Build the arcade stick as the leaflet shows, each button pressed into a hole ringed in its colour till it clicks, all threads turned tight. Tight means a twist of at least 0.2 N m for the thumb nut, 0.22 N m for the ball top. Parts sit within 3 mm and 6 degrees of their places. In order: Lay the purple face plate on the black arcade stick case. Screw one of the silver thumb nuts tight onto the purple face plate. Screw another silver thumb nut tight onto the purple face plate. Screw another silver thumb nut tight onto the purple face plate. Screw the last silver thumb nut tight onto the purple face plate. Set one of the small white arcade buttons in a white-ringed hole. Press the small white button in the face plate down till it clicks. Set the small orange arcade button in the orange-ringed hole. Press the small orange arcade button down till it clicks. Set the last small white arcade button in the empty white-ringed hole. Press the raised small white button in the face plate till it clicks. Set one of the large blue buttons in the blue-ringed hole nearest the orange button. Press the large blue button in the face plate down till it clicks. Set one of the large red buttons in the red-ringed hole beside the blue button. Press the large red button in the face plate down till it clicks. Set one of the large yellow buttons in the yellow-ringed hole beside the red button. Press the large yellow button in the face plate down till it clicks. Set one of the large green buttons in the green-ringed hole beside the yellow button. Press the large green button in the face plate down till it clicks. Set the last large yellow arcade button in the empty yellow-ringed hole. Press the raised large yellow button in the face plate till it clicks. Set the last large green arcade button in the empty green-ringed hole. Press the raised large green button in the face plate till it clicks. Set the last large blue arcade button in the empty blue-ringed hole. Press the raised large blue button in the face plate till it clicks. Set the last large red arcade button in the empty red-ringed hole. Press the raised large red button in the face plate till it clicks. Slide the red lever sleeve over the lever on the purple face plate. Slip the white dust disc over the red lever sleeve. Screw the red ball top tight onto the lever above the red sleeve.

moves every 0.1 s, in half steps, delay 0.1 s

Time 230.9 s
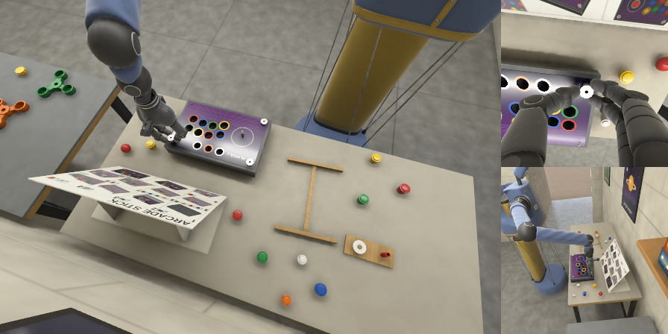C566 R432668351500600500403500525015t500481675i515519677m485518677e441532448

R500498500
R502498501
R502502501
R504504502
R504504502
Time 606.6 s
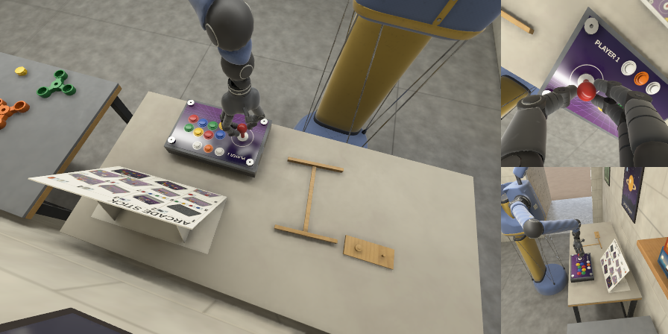C566 R494661356500600500403500475024t500477676i515525678m485523678e442529439

hold
R503498499
hold
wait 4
R504498502
R504500502
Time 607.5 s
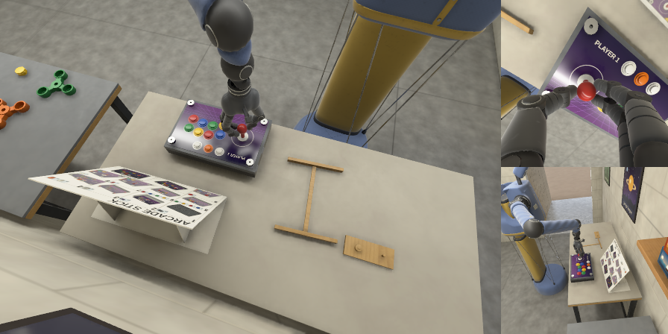C566 R494661356500600500403500476025t500477676i515525678m485523678e442529439

R504502502
hold
R504500502
hold
R504496502
Rt500507498i500494498m500494498
hold
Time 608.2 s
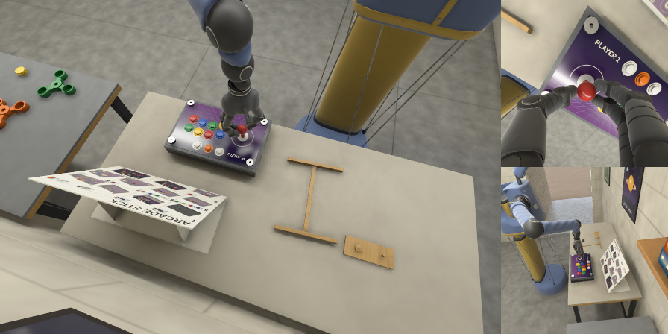C566 R494662356500600500403500475024t500477677i515525678m485523678e442530438

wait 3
R503496499500502500500
R503496499500510500500t500508497i500492497
R504496500499522502500t500507498i500493498
R504496500499540502500t500508497
R503496499500558500500i500493498m500493498
R503496499500578500500e498506505
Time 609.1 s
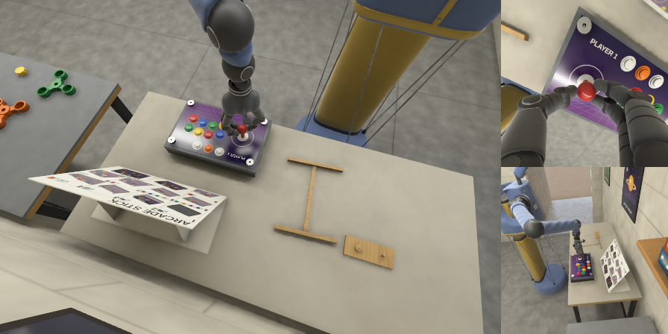C566 R494662356500600500400500497024t500477676i515525678m485523678e442531439

R503496499500594500500
R501496498499600502500
R501496498499600502500e501514503
R501496498500600500500
R501496498500600500500e500512504
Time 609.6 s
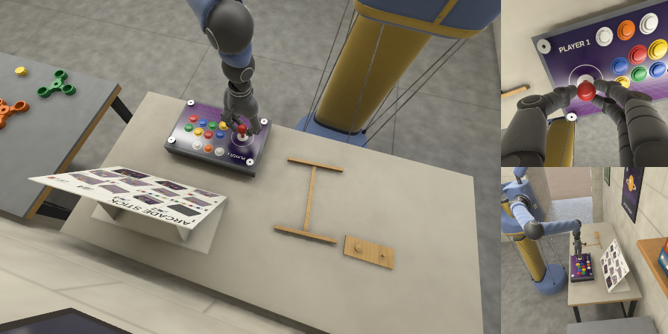C566 R494662355500600500431500573024t500477676i515525678m485522678e442533439

R498496499499600502500
R498496499499600502500e498508504
R497496501500600500500
R497496501500602500500
R498498504499600502500e500512509
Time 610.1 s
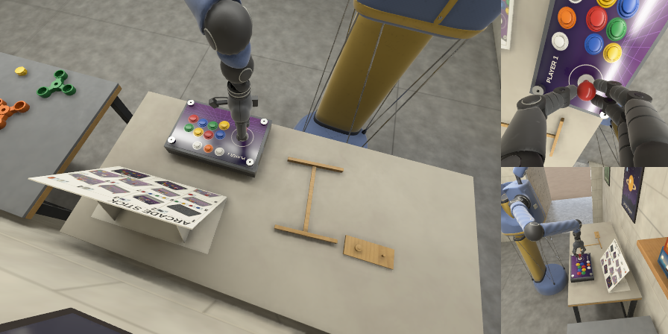C566 R493662354500600500516500599024t500477676i515524678m485522678e442536440

R498498504501598503500
R498496504502598501500
R498498504500600500500e499506506
R499498506499602502500
R499498506499600502500
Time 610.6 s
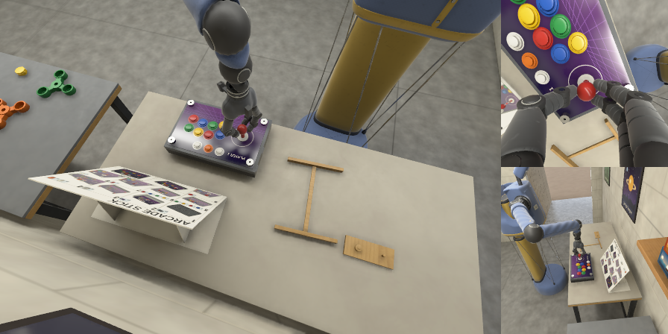C566 R493662355500600500588500548024t500477676i515524678m485522678e441537441

R499498506500598500500
R501498507500600500500
R501498507502600501500
R501498507502600501500
R504498506502598501500e498498504
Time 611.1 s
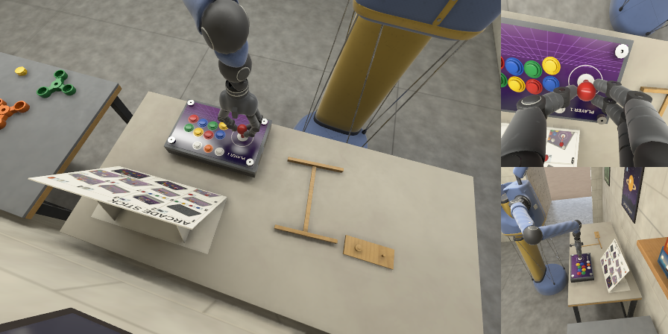C566 R492662355500600500592500460024t500477676i515525678m485523678e441541443

R504498506499600502500
R504498506499600502500
R506498507500600500500e498506505
R506498505502600501500
R507498503502600501500
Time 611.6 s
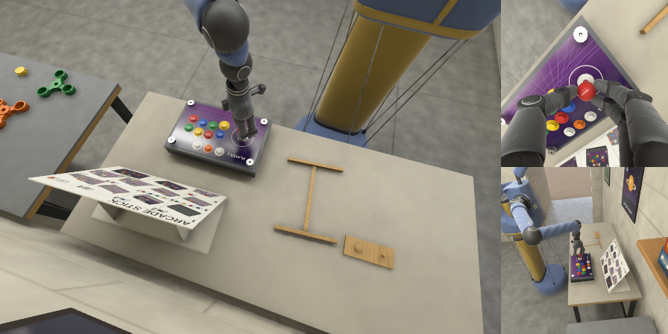C566 R493662356500600499526499403024t500477676i515525678m485523678e441541443

R507498503500600500500
R505498502500600500500
R505498502500594500500e500502500
R506498501500580500500
R506498501500558500500
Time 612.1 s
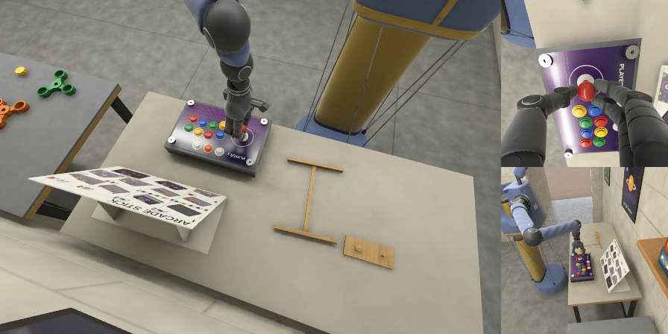C566 R494662356500600499442500419024t500477676i515525678m485523678e441543444

R504498502502530501500
R504498502502510501500
hold
hold
R502498501500496500500t500505499i500495499m500495499
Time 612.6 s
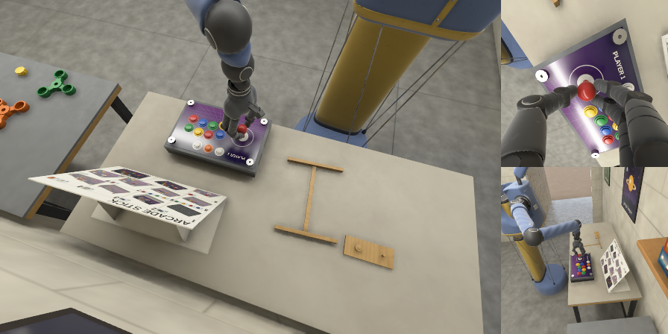C566 R494662356500600500427500432024t500477676i515525678m485523678e441543443

R503498499500488500500t500501500i500499500m500499500
R503498499500470500500t500499500i500501500m500501500
R503498499500450500500t500498500i500503500m500503500
R503498499500428500500t500497500i500504500m500504500e500492500
R503498499500412500500t500495500i500505500m500505500
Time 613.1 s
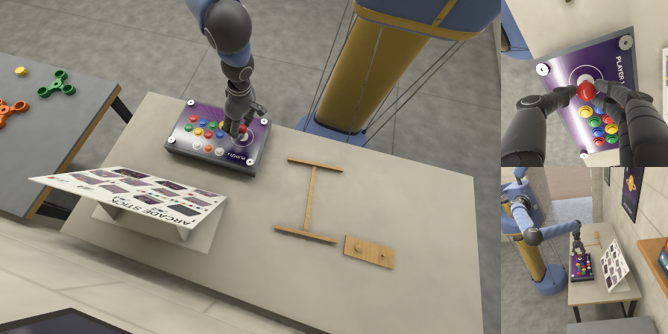C566 R494662356500600500448500415028t500475677i515527678m485525678e441543443

R500496500500404500500t500495500i500502500
R501496503501404498500e499496506
R499496502501404498500
R500496500500402500500
R502498501500402500500e500494500
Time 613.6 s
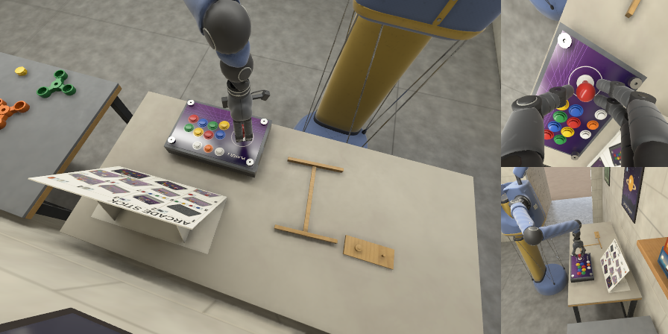C566 R493662356500600500531500405037t500469677i515530678m485529678e441541443

R502498501500404500500
R503496499500402500500
R503496499500404500500e500496500
R503496499500404500500
R502498501500404500500e499492502
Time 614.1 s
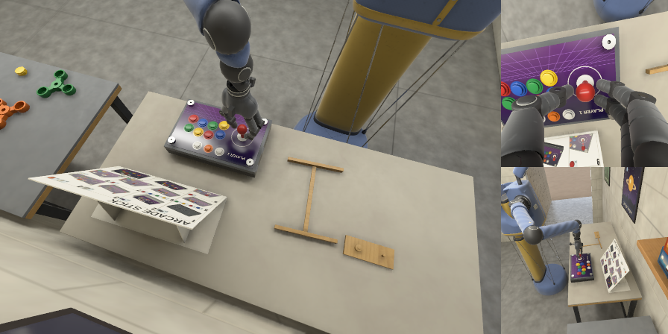C566 R493662355500600500593500464037t500469677i515530678m485529678e441539442

R502496501500402500500
R503496499500402500500
R503498499500404500500e502494496
R503498499500404500500
R504496500500402500500
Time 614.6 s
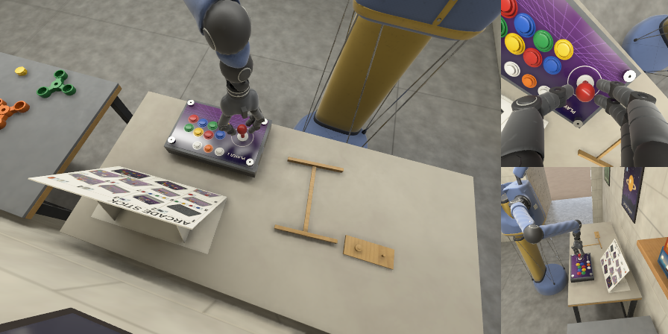C566 R493662355500600500587500549037t500469677i515530678m485529678e441537441

R504496500501402498500e501494498
R504496500501402498500
R504496500500400500500
R504498502500398500500e501492498
R504498502500400500500
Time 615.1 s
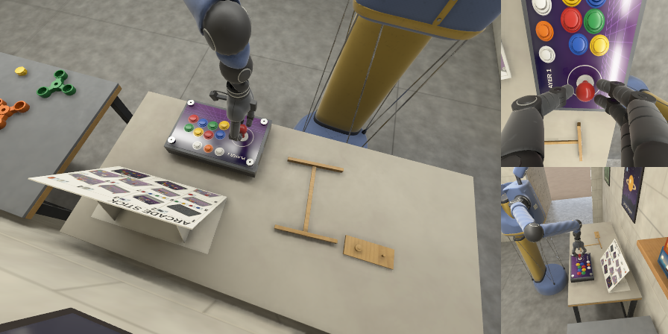C566 R493662355500600500514500599037t500469677i515530678m485529678e442535440

R504496502500400500500
R504496502498400499500e501494503
R504496502500400500500
R505496502500402500500
R505498502501402498500e500494500
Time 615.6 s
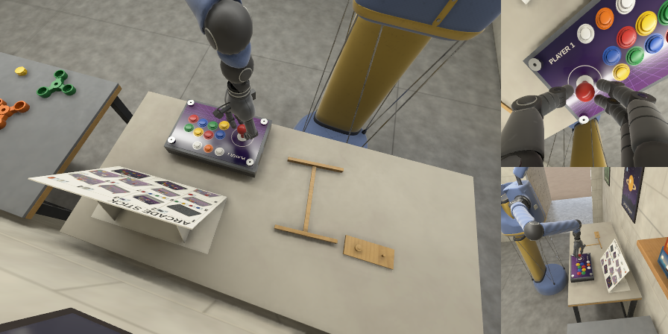C566 R494662355499600500431500572037t500469677i515530678m485529678e442533439

R503498503501402498500
R503496503500404500500
R503498503500404500500e499490502
R503496503500408500500
R502496501500422500500
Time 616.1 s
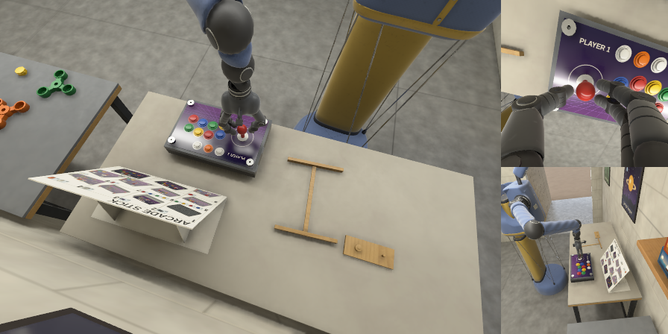C566 R494662355500600500400500492037t500469677i515530678m485529678e442530438

R503498503500440500500
R502498501500466500500
hold
hold
R504496502t500501500i500499500m500499500
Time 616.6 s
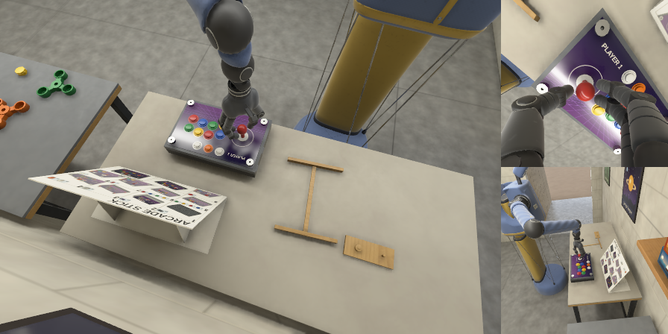C566 R494662356500600500410500457037t500469677i515530678m485529678e442530438

R504496502500502500500t500505500i500495500m500495500
R504496500500504500500
R504496500500508500500t500505500i500495500m500495500
R504498500500514500500t500505500i500495500m500495500
R504498500500532500500t500501500i500495500m500499500e499500502
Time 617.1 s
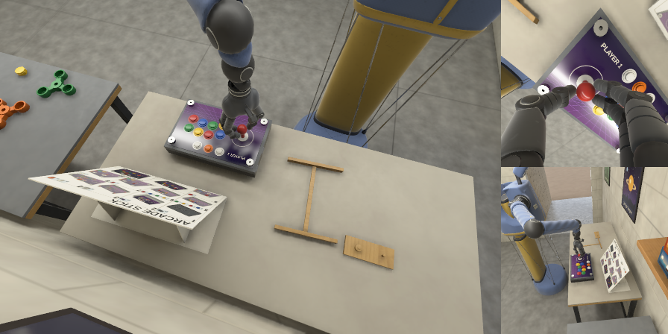C566 R494662355500600500407500462027t500475677i515524678m485524678e442530438

R504498500500556500500t500503499i500498499m500498499
R503498499500578500500t500506497i500496498m500495498
R503498499499592502500t500509497i500495498m500492498
R503496499499596502500e500506504
R503496499499598502500i500494498
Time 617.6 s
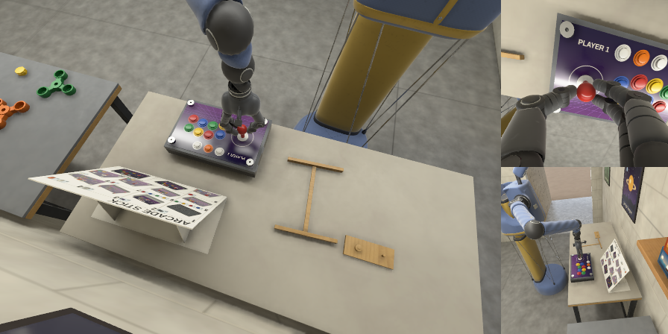C566 R494662355500600500402500522025t500476676i515523678m485524678e442532438

R503496499500600500500m500493498
R501496498500598500500
R500496500500598500500e498508505
R502496501499598502500
R502498501499598502500
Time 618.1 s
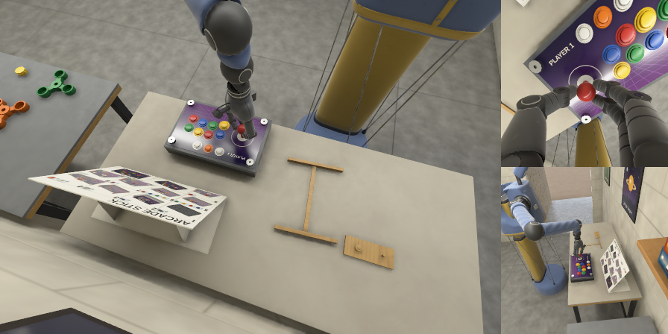C566 R494662354500600500457500590025t500476677i515523678m485524678e442534439

R502498501499598502500e498514510
R500496500500600500500
R502496501500598500500e499510506
R501498503500600500500
R501496503499598502500e499506506
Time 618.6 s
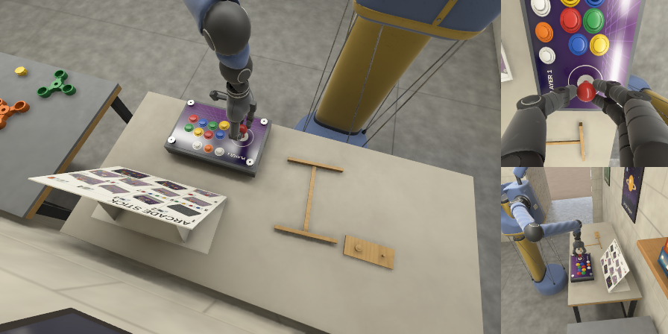C566 R493662355500600500551500586024t500476677i515523678m485524678e442536441

R501496503499598502500
R503498503500598500500
R503498503500600500500
R503498503502598501500
R503498503502600501500
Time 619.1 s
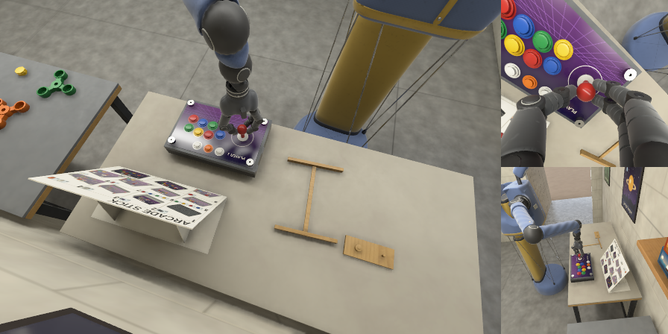C566 R493662355500600500599500514024t500476677i515523677m485523678e441539442

R503498503499600502500
R505496504499598502500
R505498504500598500500
R505498502500598500500e498492499
R505498502500600500500
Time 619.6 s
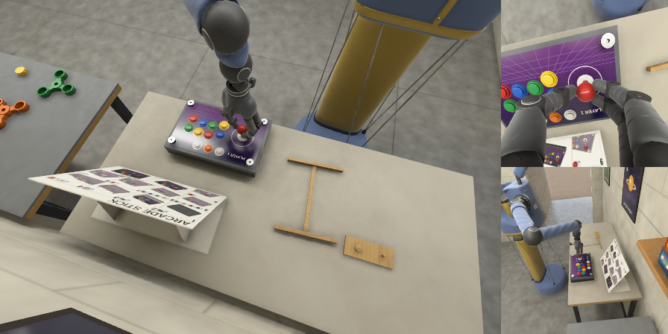C566 R493662356500600500572500431024t500476677i515523677m485523678e441541443

R505496502499598502500
R505496502500598500500e499506502
R505498502500600500500
R506498501500598500500t500509497i500496499
R506498501500598500500
